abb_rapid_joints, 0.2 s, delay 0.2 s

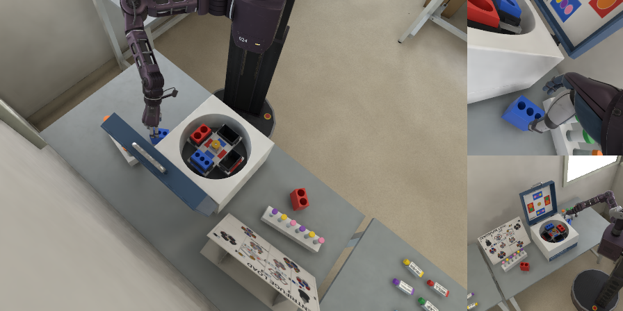R joints 100 58 -123 102 58 -36 53, 539 -244 875, 0 0 -100, 98 19 0, 64, tips 12 1 105, 20 78 105, 5 77 105, -8 34 55, -18 32 50. Torso joints 638. Base. Camera 997 127 1932, -39 -4 -92, -31 95 10
MoveAbsJ [99.8,58.3,-123.0,102.4,57.9,-36.5,52.6], vmax, fine, tool0;
g_MoveTo 63.9;
Set_thumb [12.5,1.0,104.7];
Set_index [20.0,77.6,105.2];
Set_middle [5.5,77.4,105.3];
Set_ring [-8.0,33.6,55.5];
Set_little [-17.6,32.4,50.0];
Set_torso [638.3];
Set_base [0.0,0.0,0.0];

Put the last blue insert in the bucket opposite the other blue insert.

MoveAbsJ [94.7,57.4,-122.8,99.4,55.0,-32.0,52.2], vmax, fine, tool0;
g_MoveTo 64.1;
Set_thumb [12.3,1.1,104.7];
Set_index [20.0,78.0,105.2];
Set_middle [5.4,78.2,105.1];
Set_ring [-8.0,33.9,54.9];
Set_little [-17.4,32.4,50.1];
Set_base [0.1,-0.1,0.0];
